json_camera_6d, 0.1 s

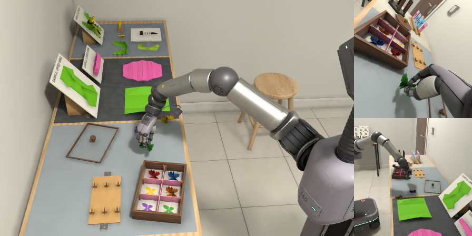R -110 96 1355, -4 79 61, -55 49 -67, 0, tips 13 30 104, 13 49 105, 6 37 61, -8 34 54. Base. Camera 982, 3 -78 -62
{"arm": {"position": [-0.110, 0.096, 1.355], "rotation": [0.832, 0.365, -0.418, -0.554, 0.493, -0.671], "gripper": 0.000, "thumb": [0.013, 0.030, 0.104], "index": [0.013, 0.049, 0.105], "middle": [0.006, 0.037, 0.061], "ring": [-0.008, 0.034, 0.054]}, "base": [0.000, 0.000, 0.000]}

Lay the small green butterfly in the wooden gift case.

{"arm": {"position": [-0.104, 0.076, 1.317], "rotation": [0.795, 0.407, -0.449, -0.604, 0.473, -0.642], "gripper": 0.000, "thumb": [0.013, 0.032, 0.104], "index": [0.013, 0.048, 0.105], "middle": [0.006, 0.037, 0.060], "ring": [-0.008, 0.034, 0.054]}, "base": [0.000, 0.000, 0.000]}
